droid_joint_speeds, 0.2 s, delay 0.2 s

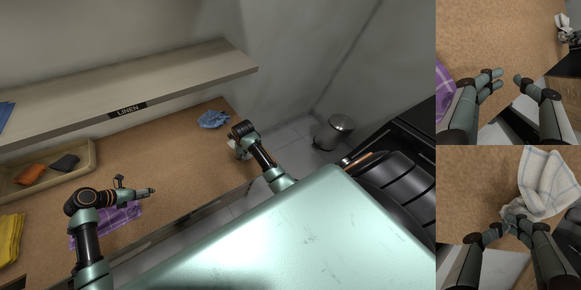R joints 3 14 96 4 -94 67, 451 -352 864, 8 -16 -98, 39 -90 18, 0, tips 0 -7 145, 12 3 146, -12 4 146. L joints 3 4 95 43 -89 73, 460 113 901, 11 -63 -77, -37 -74 55, 16, tips 0 17 145, 12 -16 146, -12 -16 147. Torso joints 836. Base. Head -28 55. Camera 117 -34 1586, 50 -27 -82, -47 -88 0

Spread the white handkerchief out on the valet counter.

[-0.14, 0.11, 0.19, 0.11, 0.04, -0.47, 1.00, 0.000, 0.000, 0.000, 0.000, 0.000, 0.000, 0.000, 0.000, 0.000, 0.00, 0.00, 0.00, 0.00, 0.00, 0.00, 0.87, 0.000, 0.000, 0.000, 0.000, 0.000, 0.000, 0.000, 0.000, 0.000, 0.000, 0.000, 0.000, 0.00, 0.00, 0.00]
